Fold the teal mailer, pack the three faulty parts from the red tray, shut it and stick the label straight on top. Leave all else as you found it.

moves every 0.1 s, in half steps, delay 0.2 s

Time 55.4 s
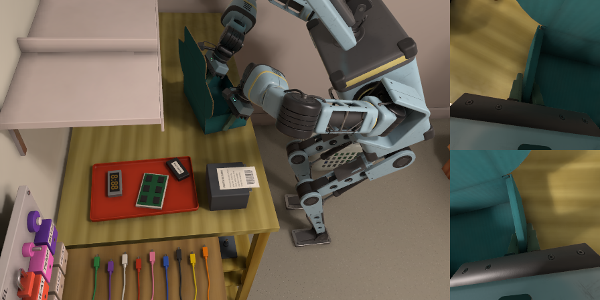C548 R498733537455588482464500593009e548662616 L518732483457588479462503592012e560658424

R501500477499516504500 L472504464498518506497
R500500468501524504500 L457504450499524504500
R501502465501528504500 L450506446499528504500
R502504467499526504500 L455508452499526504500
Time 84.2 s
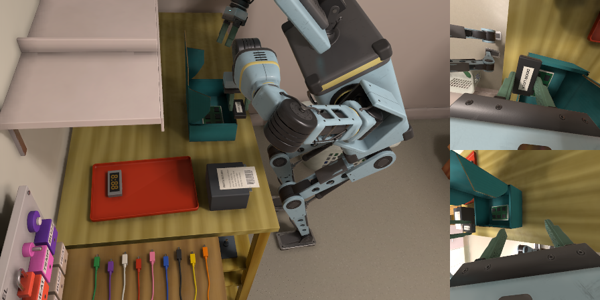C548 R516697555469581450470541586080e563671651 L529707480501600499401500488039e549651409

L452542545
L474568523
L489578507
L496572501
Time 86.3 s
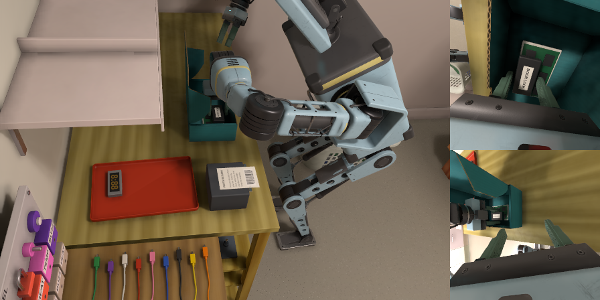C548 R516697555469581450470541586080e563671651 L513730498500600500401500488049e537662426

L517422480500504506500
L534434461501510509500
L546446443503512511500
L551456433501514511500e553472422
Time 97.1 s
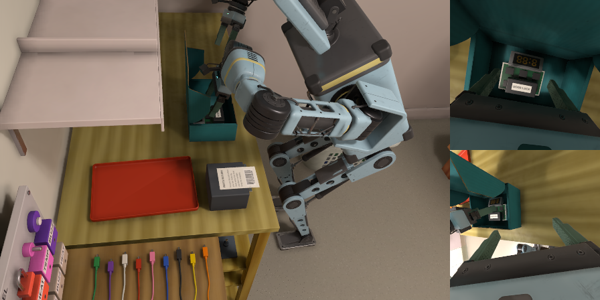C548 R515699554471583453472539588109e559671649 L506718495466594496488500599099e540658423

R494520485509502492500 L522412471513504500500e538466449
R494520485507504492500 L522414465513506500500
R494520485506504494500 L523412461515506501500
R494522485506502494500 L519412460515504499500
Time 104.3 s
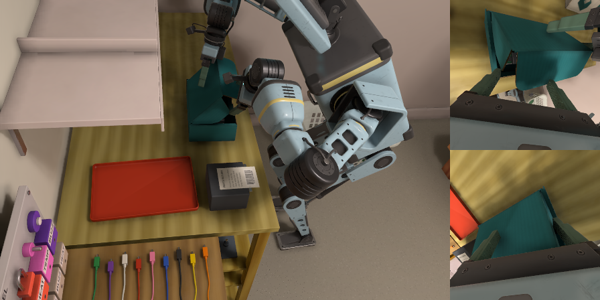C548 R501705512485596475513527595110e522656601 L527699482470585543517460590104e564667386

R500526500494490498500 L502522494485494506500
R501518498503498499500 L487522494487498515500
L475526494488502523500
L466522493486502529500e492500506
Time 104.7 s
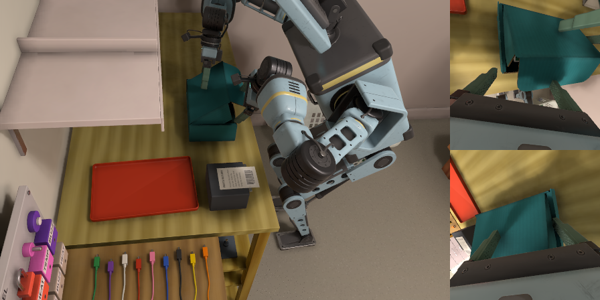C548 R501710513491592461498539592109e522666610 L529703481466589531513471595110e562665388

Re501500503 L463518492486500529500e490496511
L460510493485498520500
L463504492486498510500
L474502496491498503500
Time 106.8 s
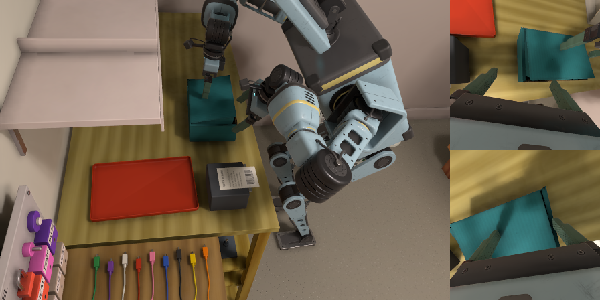C548 R503713513489599501503499600110e519656591 L527702466449583522513482598110e570665382

R503524503 L504478436530500487500
R501518503e499500496 L502488461520500492500
R499510504
R499488508 L498500499
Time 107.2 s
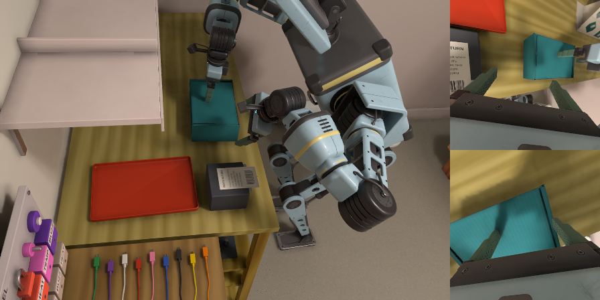C548 R505715513488599509505491599109e519654584 L529698451457581541510460591110e595673370

R498464512
R498446512
R501444511
R500464506
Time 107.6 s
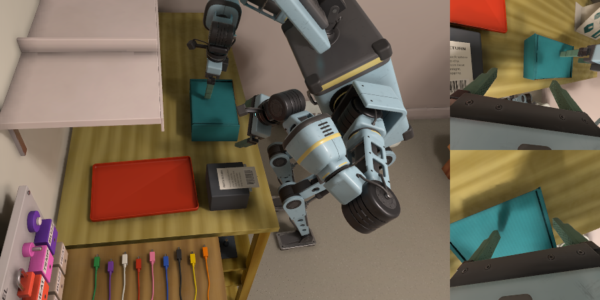C548 R505712514488599510504490599110e520652585 L529698450458581542510458590110e598674369

hold
hold
hold
B499500501
B491502508
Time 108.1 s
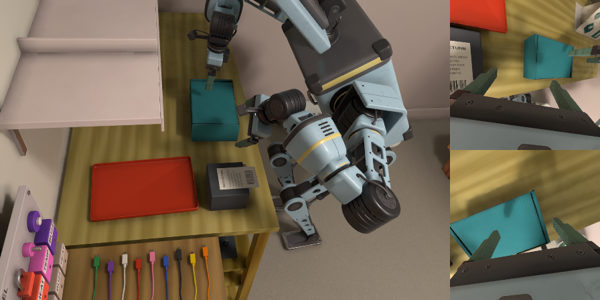C548 R505704516488599511504489599110e521649586 L529698450458581541510459591110e598674369

B477504520
B462506533
B451508543
B447508546
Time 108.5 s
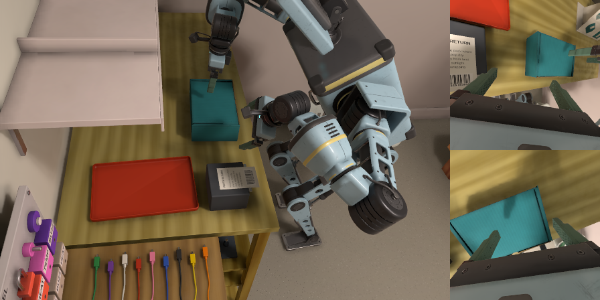C548 R508705512489599511502489599110e523649583 L534698448457581540507459591110e606674369

B451507543
B459506536
R495502503 B473505524
B489502511
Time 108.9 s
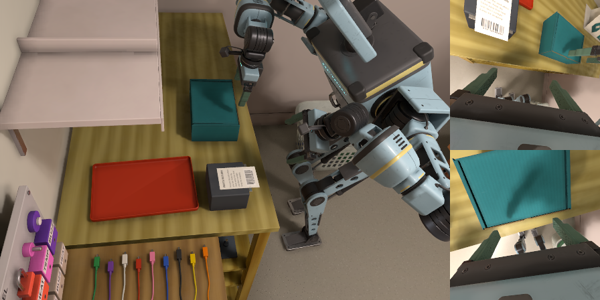C548 R533704497486599509489489599110e537649569 L567697436451580534495459591110e648674367

hold
hold
hold
hold
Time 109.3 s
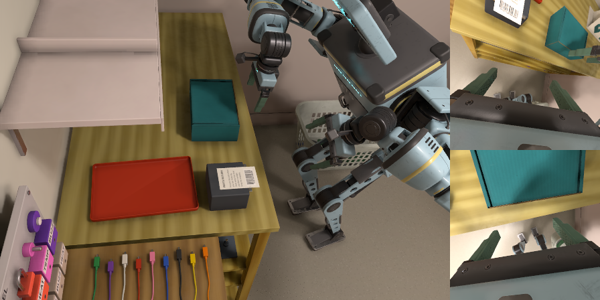C548 R541704493486599509484489598110e543649565 L578697433450580532491459591110e662674368

hold
hold
hold
hold
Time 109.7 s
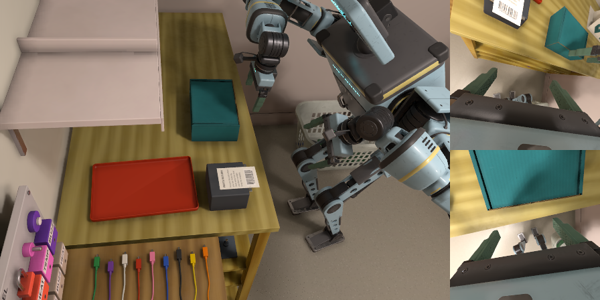C548 R541704493486599509484489598110e542649565 L577698433450581532491459591110e661674368

R476500528486500498460 L486508485512474502460
R452500556472500495460 L470518469526448504460
R438498574466502493460 L463524465530438505460
R437498576466502493460 L460526462530438505460
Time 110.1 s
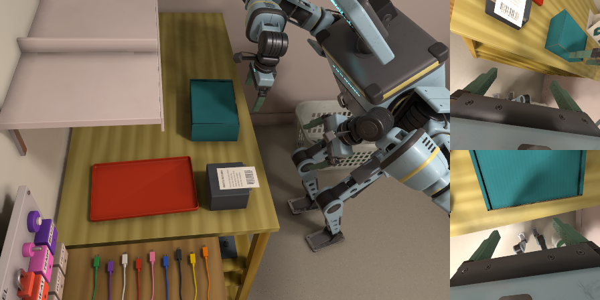C548 R539704495487599505484493598109e542650569 L576698432447579531485456588110e663675368

R435500576468500494460e520542620 L455528464530440505460
R435500578468500494460e529540610 L451530469530438505467
R435500578468500494460 L447534481530438504500
R435500576468502496463 L447534489530438504500
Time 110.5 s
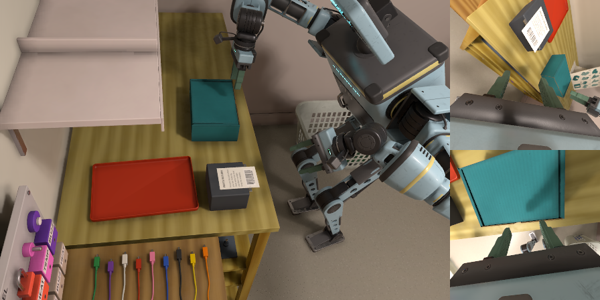C548 R527704509491598483485516598059e543659597 L569703425434572521455439565060e666678368

R439500571468502494500 L446534491530438505500e434512502
R448498563470500495500 L448534492529440507500e428514508
R469498536482500498500 L450530492523452506500
R490500511 L456526494516468503500
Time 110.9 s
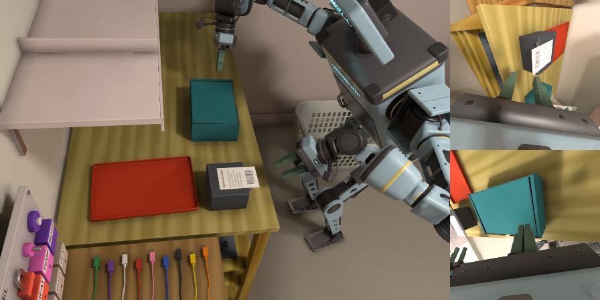C548 R512704527496590457488542590000e551669617 L556711421425566501435426518034e654681368

R501500498500500500500 L475516494508484501500
L492506498502494501500
hold
hold
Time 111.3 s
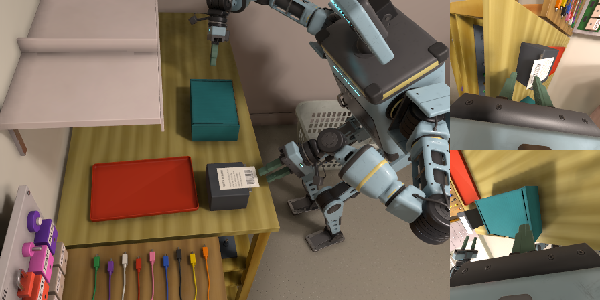C548 R508704532497586449488550586000e554672621 L547717419424564490436424491034e643684370

L490502497
L478504495
L470502495500498500500
L470500496
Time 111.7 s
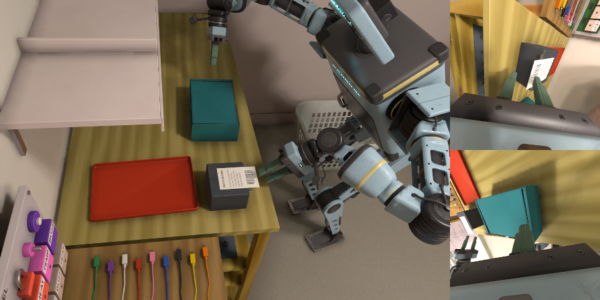C548 R508704532497586449488550586000e554672621 L546717419424564489437423491034e642685370

L472500497
L474500496500500500465
L482494496
L490490499
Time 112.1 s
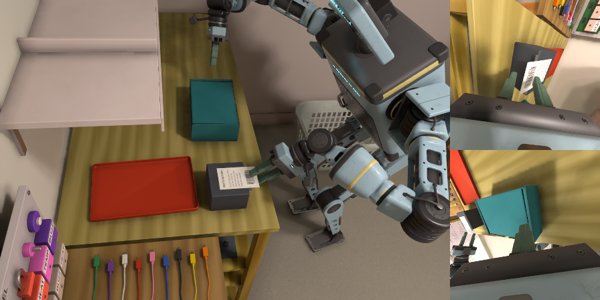C548 R508704532497586450488550586000e554672621 L540717418424564489437423491034e637685372

L494482500
L494490500
hold
L497494501
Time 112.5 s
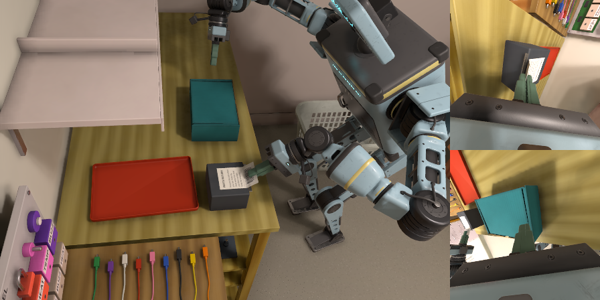C548 R508703532496586449488550586000e554672621 L537714418423563488438422491000e635684372

L492482499e496484501
L488464498
L484454499
L484452497
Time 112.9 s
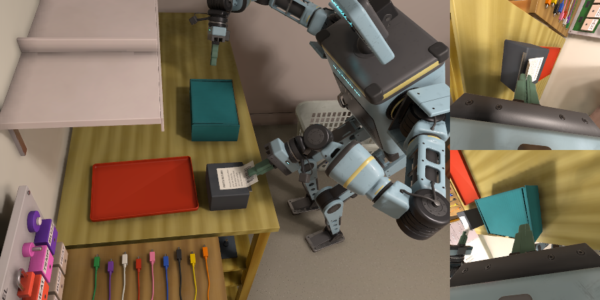C548 R508703532497586450488550586000e554672621 L536712418424564489436423491000e635683372

R500500500 L488450498
L490446499
L492452499
L492456499
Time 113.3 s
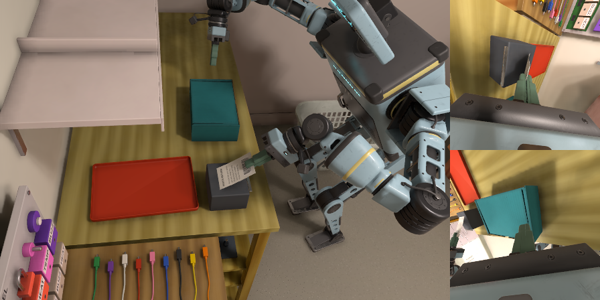C548 R508704532497586450488550586000e554672621 L533702417424564489437423491000e632678373

L496474499
hold
hold
hold
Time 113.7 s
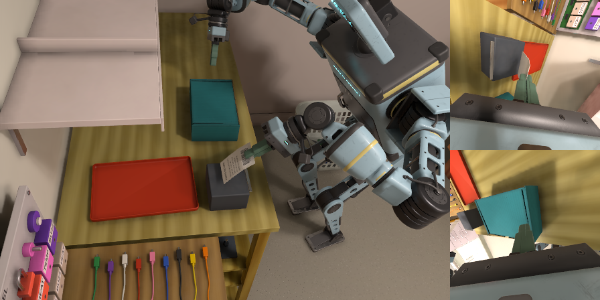C548 R508704532497586450488550586000e554672621 L531693417424564489436423491000e630675374

hold
hold
hold
L498502499
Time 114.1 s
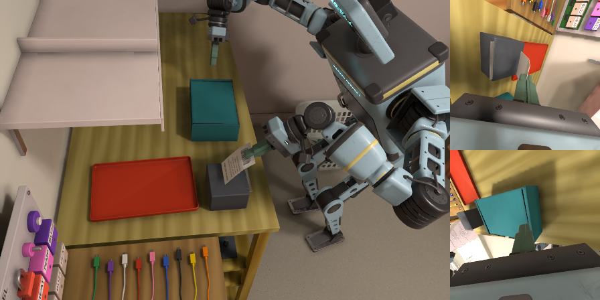C548 R508704532497586450488550586000e554672621 L531693417424564489436423491000e630675374

hold
hold
hold
L476496522500502500500e473492512
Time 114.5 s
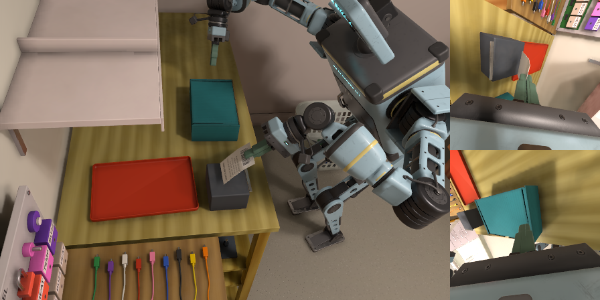C548 R508704532497586450488550586000e554672621 L531693417424564489436423490000e630675374

L452494543e443488528
L443494557e431486537
L447494565
L459494575500502500500
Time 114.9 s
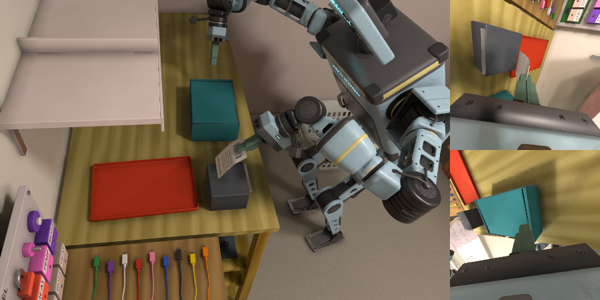C548 R508704532496586450488550586000e554672621 L526692421424564490436423491000e624674377

L469500582
L478500587499502502500
L484502594
L490502596500502500500
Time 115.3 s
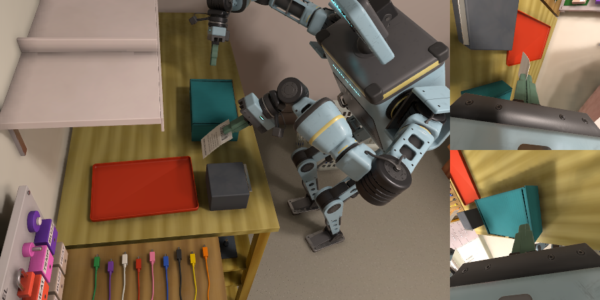C548 R508704532497586450488550586000e554672621 L516692440424565490436424492000e609671387

L494502597e449484561
L496504596500502500500
L497502594
L497502592500502500500
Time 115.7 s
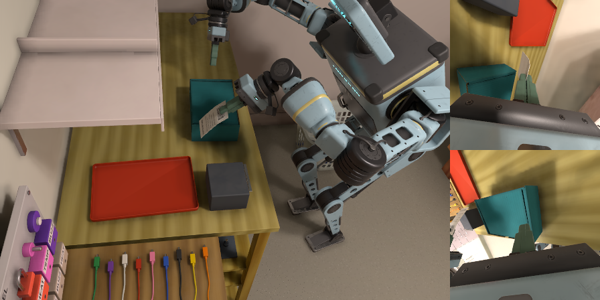C548 R508704532497586450488550586000e554672621 L514692461424564491436423492000e597669400

L496502591
L496504589500502500500
L496504585500504500500
L495502578
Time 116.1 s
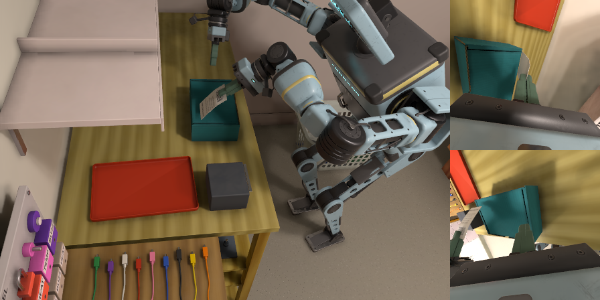C548 R508704532497586450488550586000e553672621 L513693481424564492436424493000e588668414

L496502570
L498502544
L499500515
hold
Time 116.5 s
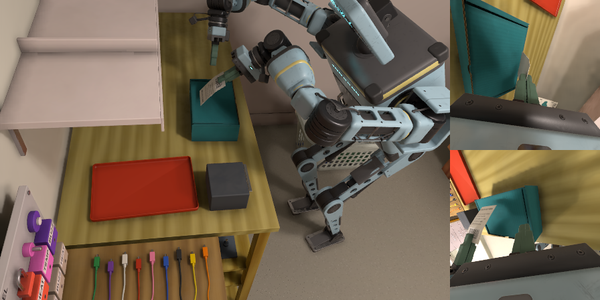C548 R508704532497586450488550586000e553672621 L512693497424565493436424494000e582667429

hold
R491500476 L492510504
R484500451501500498500 L485522506
R479502434 L492526504
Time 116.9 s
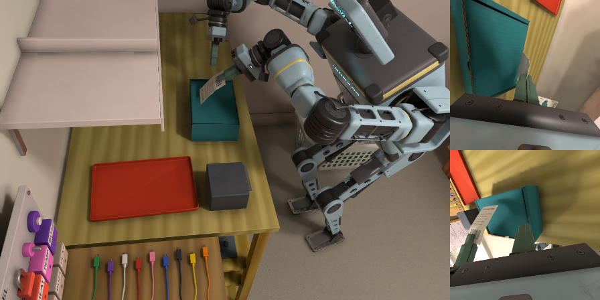C548 R507704531496586450488550586000e554672621 L512693498424564493436423494000e582667431

R477500434501500498500 L506526502
R478498432e469488439 L516532501
R481502431499500497500e472488438 L519540500
R482512433 L517544499
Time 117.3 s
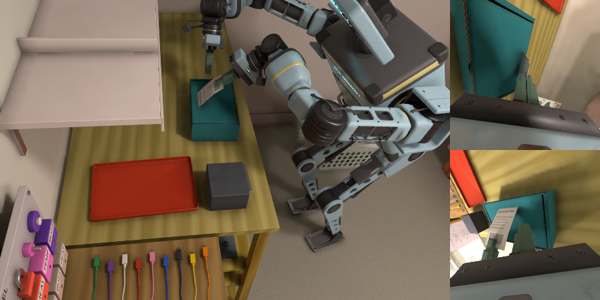C548 R503704518498587450489550586000e546671610 L511699499424564493436423494000e581670431

R486524439 L515544501
R494534448500500500500 L514538502
R500542460501500498500 L514534502
R500544479 L510520501
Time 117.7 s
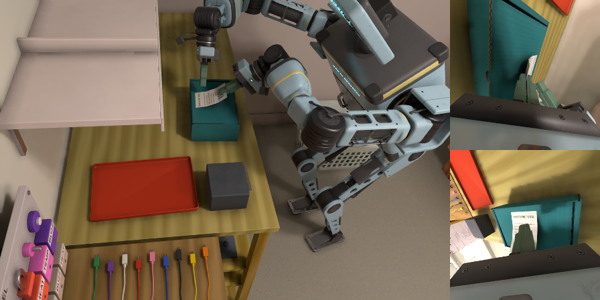C548 R500706505499586450489550586000e541670597 L515707499424564493436423494000e581674430

R500540494 L504508499500500500514
R500524500
hold
hold
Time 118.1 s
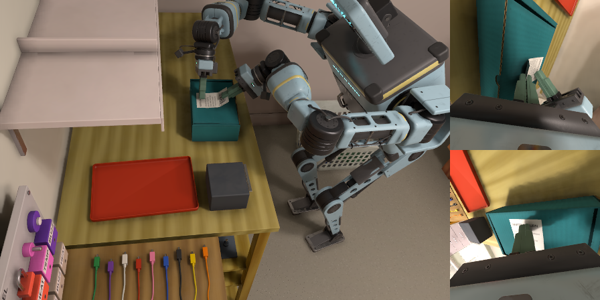C548 R500715499500586450489550586000e539674593 L517712499424564493436423494007e581677429

L500498500
L512488502
R502506501 L524478504
R502492501 L528476503
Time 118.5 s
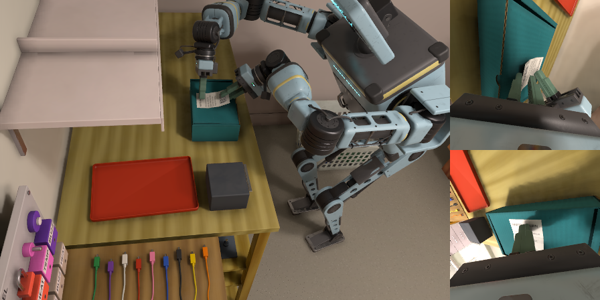C548 R500715499500586450489550586000e539674593 L517712499424564493436423494014e581677429

R510478501 L527476496
R541478503 L514476469
R569492508 L501476439
R551516506e510498528 L494478420
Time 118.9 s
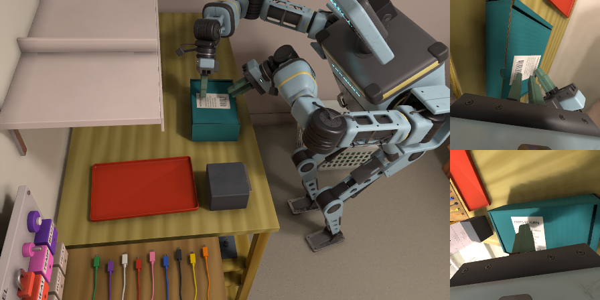C548 R502713499500587450489550586000e539673593 L523706499424564493436423494014e581674428

R516528501e505500512 L492478415
R503508499e501496503 L489476410
R510478501e503490503 L490476408500500500540e541490431
R543478503500500500500 L492476409500500500540e544492435
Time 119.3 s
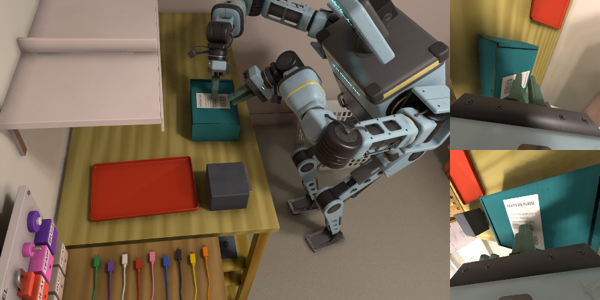C548 R510716500500587450490550586000e541672599 L522701481424564493436423494014e587672414

R568492505 L492472409500500500540e548490438
R551518504 L494476410500500500540
R516534501 L492476413500500500540
R500526500 L491478419500500500540
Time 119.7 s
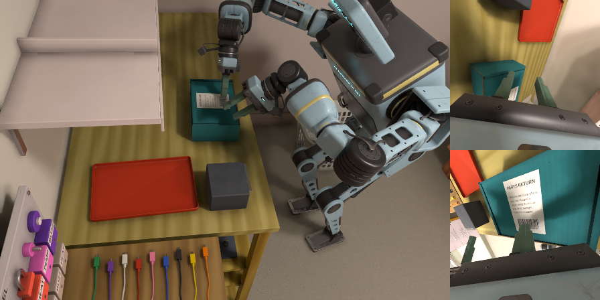C548 R520713501499586450489550586000e543670602 L520696461424564493436423494051e597670399

R499504502 L492480428500500500537
R497476510506500502500 L496488454
R497446522509502505540 L498496487
R498430539510502508540
